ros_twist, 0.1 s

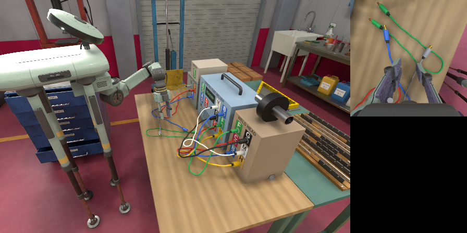R 462 -275 918, 2 -25 -97, -100 -4 0, 36. Base. Camera 33 -1096 1549, 42 70 -57, 86 -52 0

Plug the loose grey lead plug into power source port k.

twist: {linear: {x: -0.145, y: -0.082, z: -0.102}, angular: {x: 0.03, y: 0.02, z: -0.73}}
gripper: {position: 0.036}
cmd_vel: {linear: {x: 0.000, y: 0.000}, angular: {z: 0.00}}
